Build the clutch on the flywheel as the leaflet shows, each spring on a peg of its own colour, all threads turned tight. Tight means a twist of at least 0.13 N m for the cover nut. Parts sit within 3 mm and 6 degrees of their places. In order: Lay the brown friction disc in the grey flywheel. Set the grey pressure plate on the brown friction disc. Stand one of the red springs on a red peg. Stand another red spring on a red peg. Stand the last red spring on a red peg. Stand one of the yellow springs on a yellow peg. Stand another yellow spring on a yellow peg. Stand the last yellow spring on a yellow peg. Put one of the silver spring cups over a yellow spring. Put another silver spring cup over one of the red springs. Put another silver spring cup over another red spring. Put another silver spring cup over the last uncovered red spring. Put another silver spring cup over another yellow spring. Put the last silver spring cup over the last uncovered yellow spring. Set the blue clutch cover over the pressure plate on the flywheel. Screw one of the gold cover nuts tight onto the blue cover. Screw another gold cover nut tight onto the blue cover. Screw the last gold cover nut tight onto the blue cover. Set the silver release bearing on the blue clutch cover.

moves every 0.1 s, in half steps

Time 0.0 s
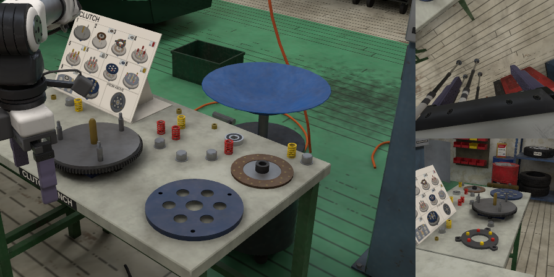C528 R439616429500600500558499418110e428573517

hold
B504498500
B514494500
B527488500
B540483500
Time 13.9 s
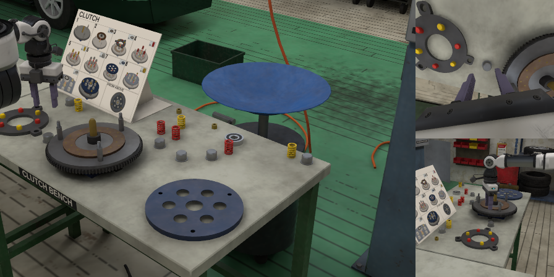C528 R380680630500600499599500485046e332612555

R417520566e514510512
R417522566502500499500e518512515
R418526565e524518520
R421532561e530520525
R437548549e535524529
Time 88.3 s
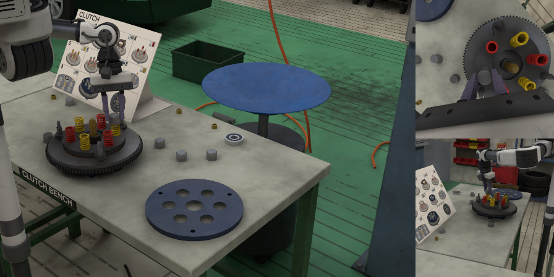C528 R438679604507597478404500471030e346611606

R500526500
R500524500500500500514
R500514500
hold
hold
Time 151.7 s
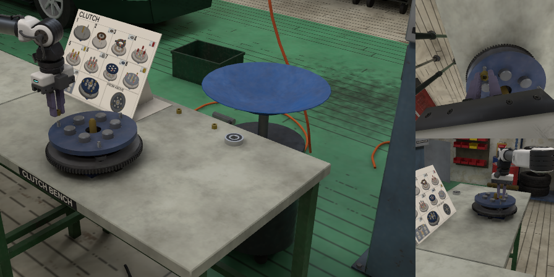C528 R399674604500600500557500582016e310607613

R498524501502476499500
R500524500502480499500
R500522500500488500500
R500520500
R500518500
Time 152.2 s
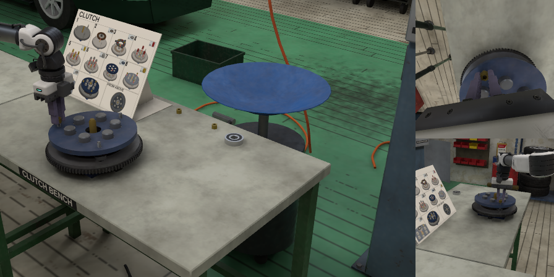C528 R398680604500600500545500589016e309611613

R500510500
hold
hold
R501504502500530500500
R501504502500562500500e502482503
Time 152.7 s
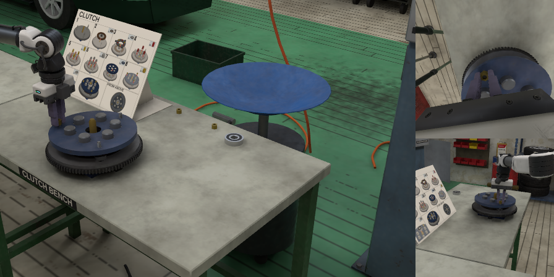C528 R398681604500600500557500582016e310611613

R501504502500586500500
R501504502502600499500
R501504502502606499500e501480502
R501504502500606500500
R501504502500606500500
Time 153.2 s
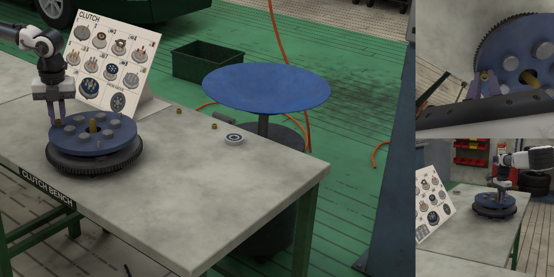C528 R398681604500600500600500506016e311605614

R501504502500608500500e507480503
R501504502500608500500
R501504502500608500500
R501504502500608500500e504482502
R501504502500606500500
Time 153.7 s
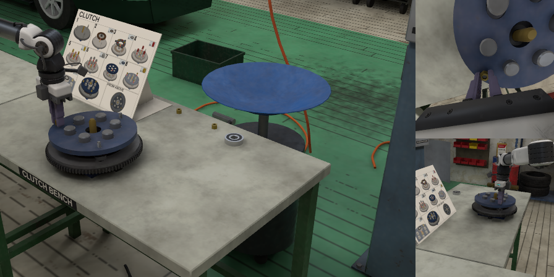C528 R398681604500600501561500421016e312601614

R501504502500606500500e504480502
R501504502500608500500
R503504500500608500500
R503504500499606498500e507486500
R503504500499606498500
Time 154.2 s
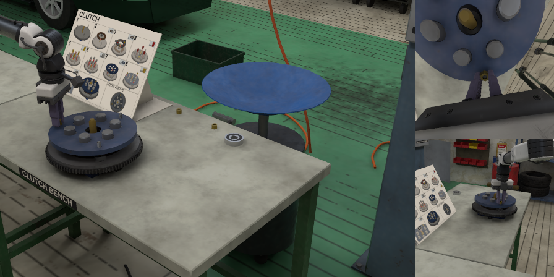C528 R398681604500600501470501405016e313596615

R503504500500608500500
R503504500500608500500e507488503
R503504500499608498500
R502504499500608500500e508486501
R502504499500608500500
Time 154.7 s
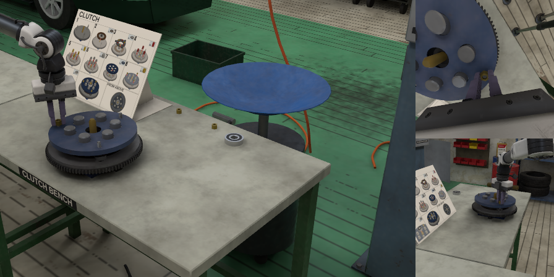C528 R398682604500600501404500471016e314593615

R502504499499606498500
R502504499500606500500e506488501
R500504500500608500500
R500504500500608500500
R500504500500608500500e503490500
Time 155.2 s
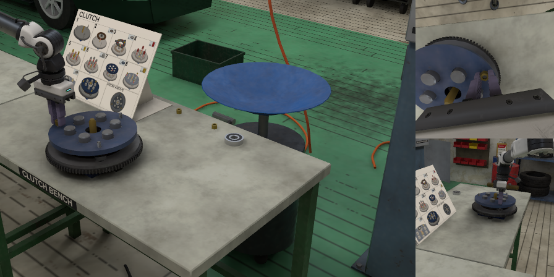C528 R398682604500600501422500562016e315590615

R500504500500608500500
R500504500500606500500
R500504500498602501511e506490501
R500504500500576500500
R500504500500546500500
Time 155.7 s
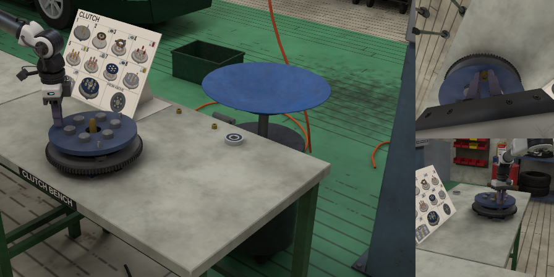C528 R399682604501600501492499600016e316587615

R500504500500522500500
hold
hold
R500500500
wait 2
R500500500500470500500
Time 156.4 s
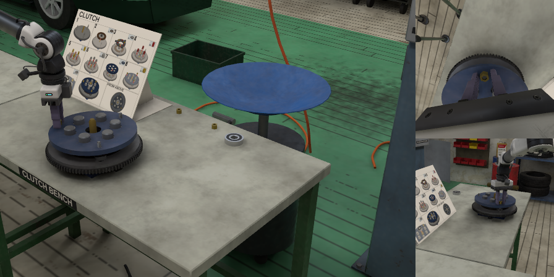C528 R399682604500600501498499600027e316588615

R500500500500438500500e500502500
R500500500500412500500
R500500500500398500500
R500500500500392500500e496510501
R500500500500390500500
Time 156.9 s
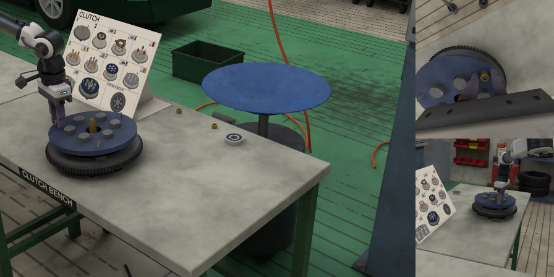C528 R399682604500600501428500570027e316590615

R500500500500388500500e500508500
R500500500500388500500
R500500500500390500500
R500500500500390500500e496512501
R500500500500390500500
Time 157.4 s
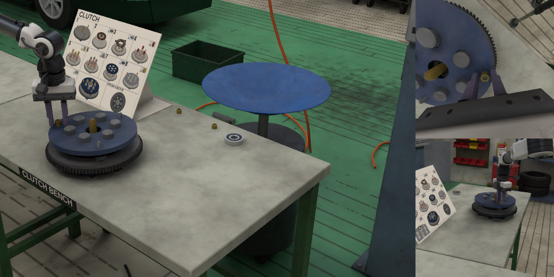C528 R398682604500600501403500476027e314593615

R500500500500390500500
R500502500500390500500e493512500
R500500500500388500500
R500500500500388500500
R500500500500390500500e497512500
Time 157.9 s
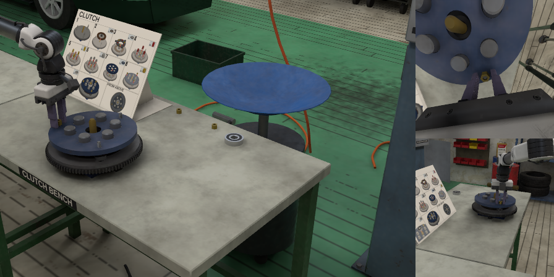C528 R398682604501600501469501405027e313597615

R500500500500390500500
R500500500500390500500
R500500500500390500500e497518500
R500500500498388501500
R500500500500388500500e497514500
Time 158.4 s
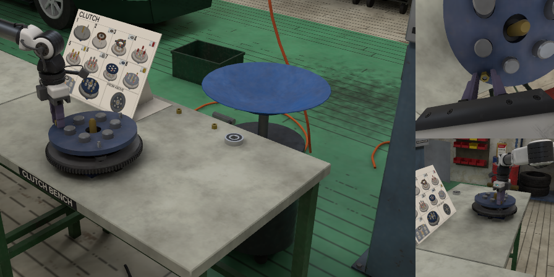C528 R398682604500600501564500423027e312601614

R500500500500390500500
R500500500500390500500
R500500500500390500500e499518498
R500500500500390500500
R500500500500394500482
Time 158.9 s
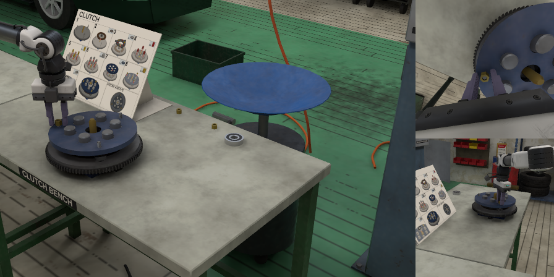C528 R398682604500600501599500513027e311606614

R502500499500422500500
R500500500500454500500e499504498
R500500500500480500500
R500500500
hold
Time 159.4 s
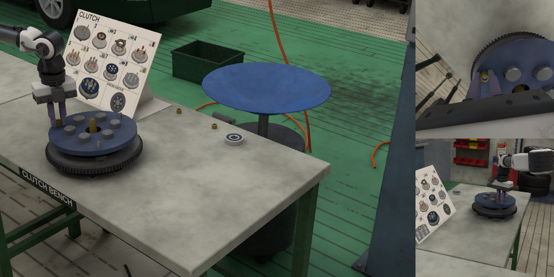C528 R398682604500600501586500552016e310608614

hold
R503498500499500498493
hold
hold
R501498502502530499500
R501498502502564499500
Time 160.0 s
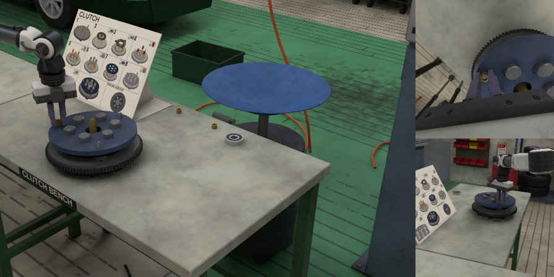C528 R398682604500600501592500539016e310608614

R503498500500590500500e503486500
R503498500500604500500
R503498500499610498500e503484500
R501498502499612498500
R501498502500614500500e504482502
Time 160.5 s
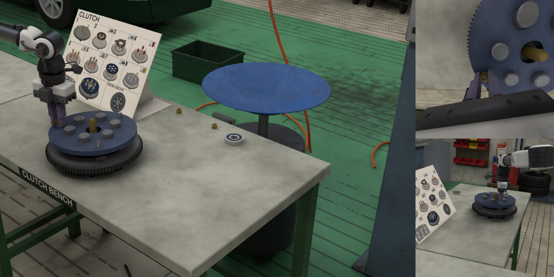C528 R398682604500600500586500449016e311604614

R501498502500614500500
R502498499499612498500e503484500
R501498502499612498500
R501498502500612500500
R501498502500610500500e502488499
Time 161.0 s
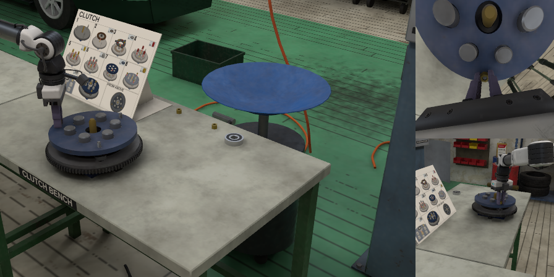C528 R398683604500600501501501400016e312601614

R501498502499610498500
R501498502500612500500e503486500
R501498502500612500500
R501498502499610498500e503486500
R501498502500610500500
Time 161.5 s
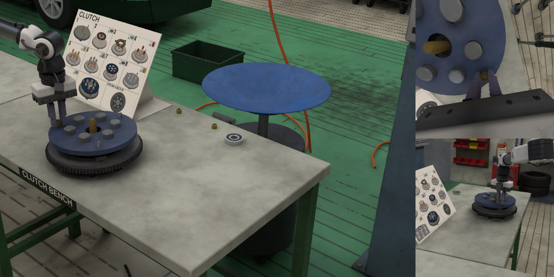C528 R398683604500600500416500446016e313598614

R501498502500612500500
R501498502499612498500e500490497
R501498502499610498500
R501498502500610500500e502488499
R501498502500610500500
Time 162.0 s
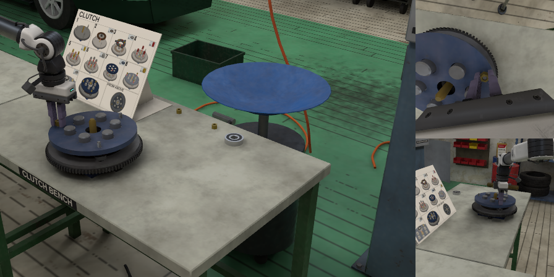C528 R398683604500600501410500543016e314596614

R501498502499612498500e502490499
R501498502499612498500
R501498502500610500500e502490499
R501498502500606500511
R501498502499578498500e500492500
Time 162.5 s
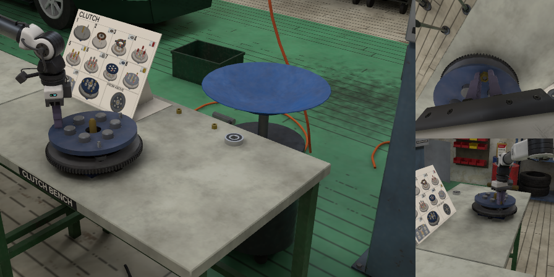C528 R398683604500600501485499599016e314594614

R501498502499546498500
R500498500500520500500
hold
hold
R500500500500500500500
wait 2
R500500500500470500500
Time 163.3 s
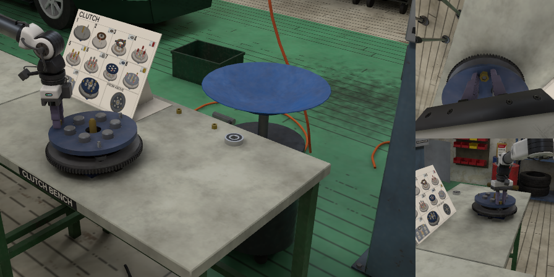C528 R398682604500600501499499600027e314593614

R500500500500438500500
R500500500500412500500e497506500
R500500500500398500500
R500500500500390500500e497506500
R500500500500390500500
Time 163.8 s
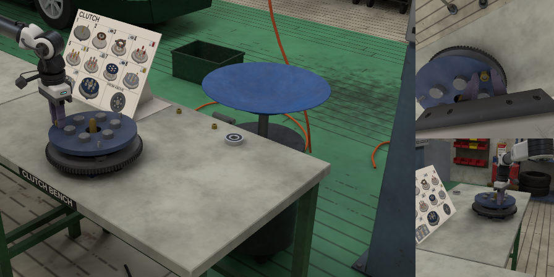C528 R399682604500600500429500570027e314595614

R500500500500390500500e497506500
R500500500500390500500
R500500500500388500500
R500500500500388500500e498506501
R500500500500390500500
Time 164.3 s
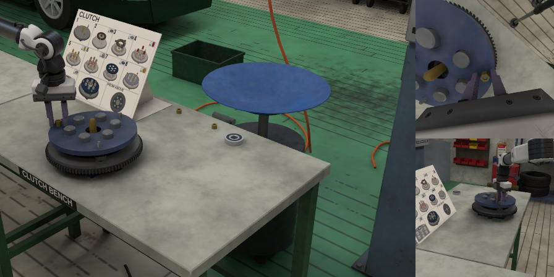C528 R399682604501600500403501476027e313597614

R500500500500390500500
R500500500500390500500e499510498
R500500500500390500500
R500500500498390501500
R499500498498388501500e498508501
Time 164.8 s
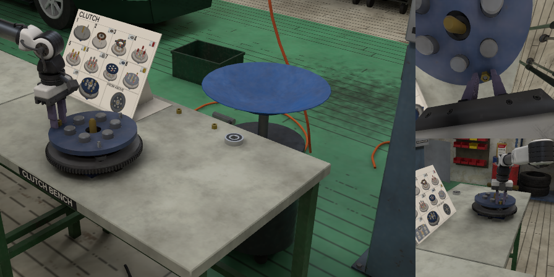C528 R398682604501600501468501405027e312600614

R500500500500388500500
R502500499500390500500
R500500500500390500500e498510501
R500500500500390500500
R500500500500390500500e499510498
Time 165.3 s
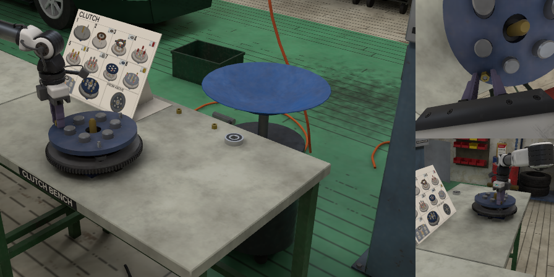C528 R398682604501600501563500423027e311603614

R500502500500388500500
R500500500500388500500
R500498500500390500500e497512500
R500500500498390501500
R500500500500394500482
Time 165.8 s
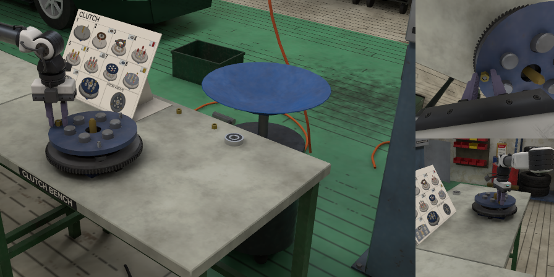C528 R398682604500600501599500513027e311607614

R500500500500422500500e497508500
R500500500500454500500
R500500500500480500500
hold
hold
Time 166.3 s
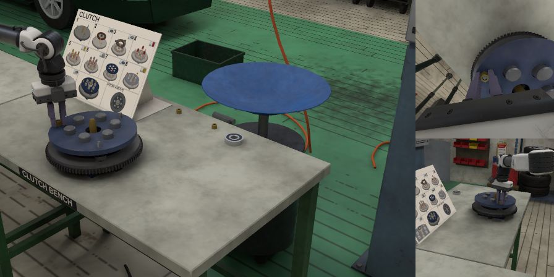C528 R398682604500600501586500551016e310608614

R502500499500500500493
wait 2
R503500500499530498500
R503500500499564498500
R502500499500590500500e503484500
R502502499500604500500
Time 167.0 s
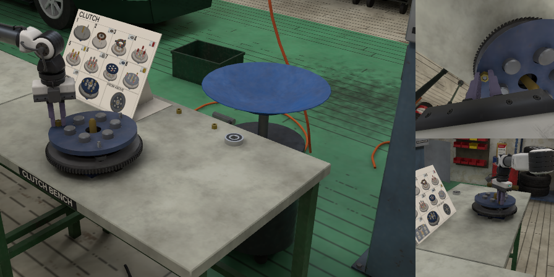C528 R398682604500600500599500515016e311607614

R502502499500610500500e504482502
R502502499500612500500
R502502499500612500500e504482502
R500502500499612498500
R500502500499612498500e503486500
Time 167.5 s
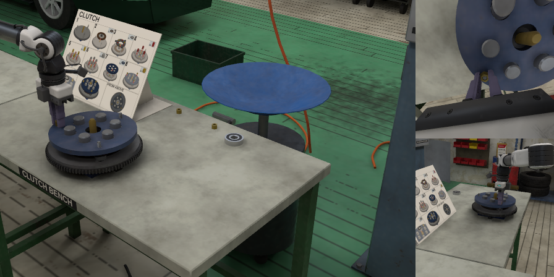C528 R398682604500600501565500424016e311603614

R500502500500612500500
R500500500500612500500
R500500500500610500500
R500500500500610500500e503486498
R500500500500610500500
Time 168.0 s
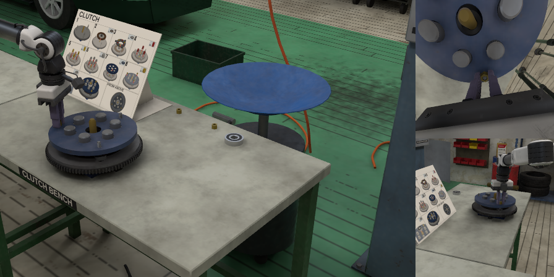C528 R398683604500600500470500405016e312600614

R500500500500610500500e503486500
R501500502500612500500
R501500502500612500500
R501500502499610498500e502490499
R501500502499610498500
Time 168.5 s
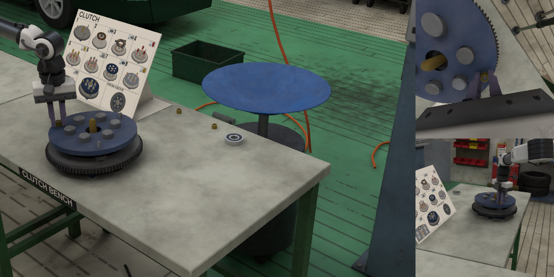C528 R398683604500600500403500475016e313597614

R501500502500610500500
R501500502500610500500e504490499
R501500502500612500500
R501500502500612500500e504488499
R501500502500610500500
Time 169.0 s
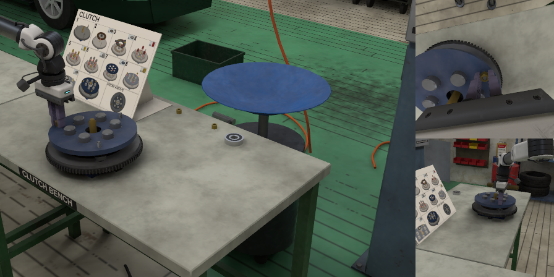C528 R398683604500600500427500569016e314595614

R501500502500610500500e503490500
R501500502499606498511
R501500502500578500500
R503500500500546500500e503494500
R503500500500520500500
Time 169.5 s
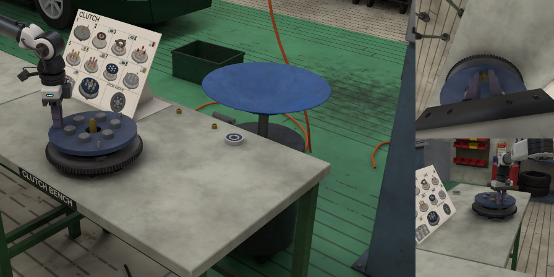C528 R398683604500600500497500600024e315593614

R500500500500506500500
hold
hold
hold
hold
R500500500500470500500
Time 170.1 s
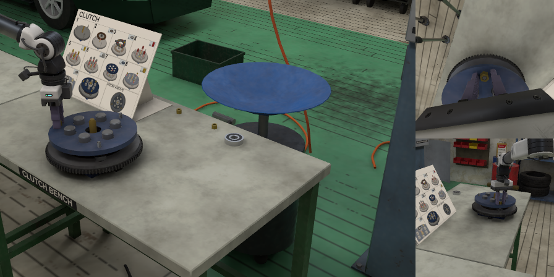C528 R398683604500600500499500600027e315593614

R500500500500438500500
R500500500500412500500e498504501
R500500500500398500500
R500502500500392500500
R500502500500390500500e497508500
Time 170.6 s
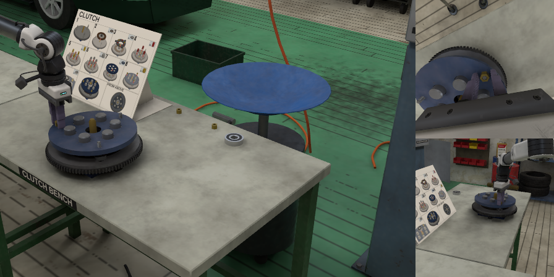C528 R398683604500600500429500571027e314595614

R500500500500388500500
R500498500500388500500
R500500500500390500500e498508501
R500500500500390500500
R500500500501390502500
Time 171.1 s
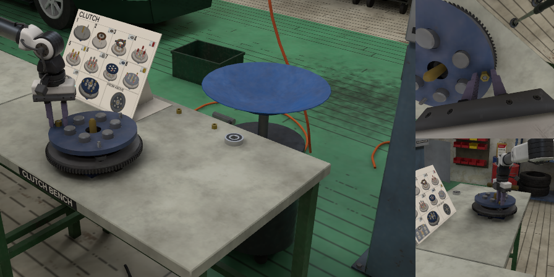C528 R398683604501600500403501477027e313597614

R500500500500390500500e500508500
R500500500500390500500
R500500500500388500500
R500500500500388500500e500510500
R500500500500390500500
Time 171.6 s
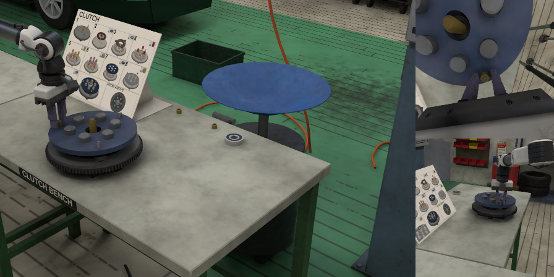C528 R398683604501600501468501405027e312600614

R500500500500390500500
R500500500500390500500e500512500
R502500499498390501500
R500500500498390501500e500510500
R500500500500388500500
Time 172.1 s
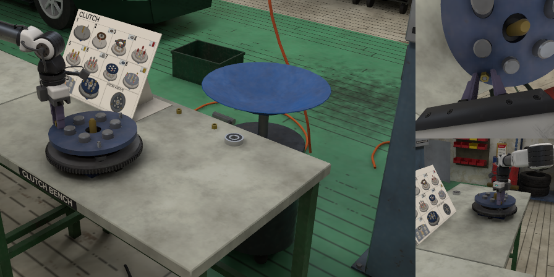C528 R399683604500600500563500422027e311603614

R500500500500388500500e496512498
R502500499500390500500
R500500500500390500500
R500500500500390500500e496514498
R500500500500394500482
